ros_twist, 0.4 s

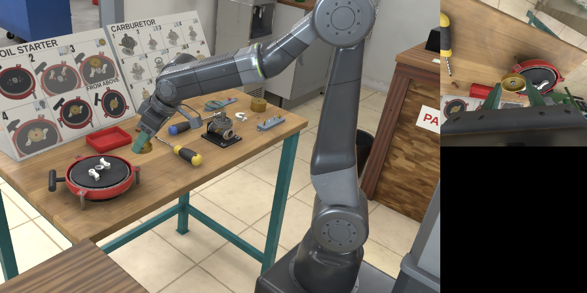R 530 169 121, 40 20 -89, -45 89 -1, 48. Base. Camera -216 750 669, 56 -66 -50, -73 -68 8

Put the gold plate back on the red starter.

twist: {linear: {x: 0.098, y: 0.181, z: -0.025}, angular: {x: 0.02, y: 0.01, z: 0.22}}
gripper: {position: 0.038}
cmd_vel: {linear: {x: 0.000, y: 0.000}, angular: {z: 0.000}}
